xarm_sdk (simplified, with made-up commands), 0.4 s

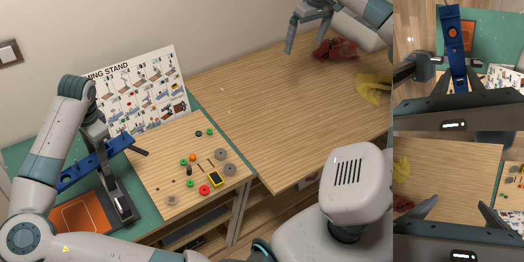R 682 -398 348, 0 0 -100, 0 100 0, 128. L 572 401 283, 0 0 -100, 95 31 0, 48. Camera -92 431 1123, 57 -30 -76, -44 -90 2
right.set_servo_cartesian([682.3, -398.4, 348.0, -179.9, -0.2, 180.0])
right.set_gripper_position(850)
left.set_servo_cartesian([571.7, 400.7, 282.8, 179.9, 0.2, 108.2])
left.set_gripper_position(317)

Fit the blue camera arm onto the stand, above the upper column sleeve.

right.set_servo_cartesian([682.4, -398.4, 348.0, -179.9, -0.1, 180.1])
left.set_servo_cartesian([565.0, 420.0, 276.3, 179.9, -0.3, 95.3])
left.set_gripper_position(250)
